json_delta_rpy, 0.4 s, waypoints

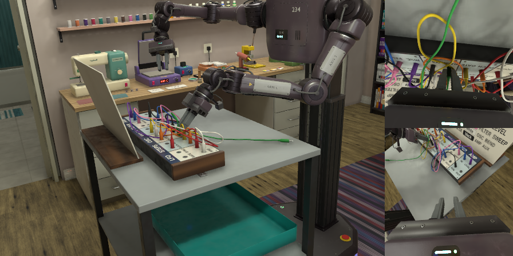R 450 -430 207, 32 46 -83, 70 -71 -11, 22. L 645 -44 70, 67 -13 -74, 17 99 -2, 10. Base. Camera 1323 942 491, -56 -76 -33, -79 61 -6

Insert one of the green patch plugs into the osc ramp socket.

{"right": {"position": {"x": 2.3, "y": -0.3, "z": -0.8}, "rotation": {"roll": 0.0, "pitch": 0.1, "yaw": 0.0}}, "left": {"position": {"x": -0.9, "y": 1.6, "z": -13.8}, "rotation": {"roll": 0.2, "pitch": 2.1, "yaw": 0.0}, "grip": 0.00}, "base": {"forward": -0.1, "left": 0.0, "turn_left": 0.0}}
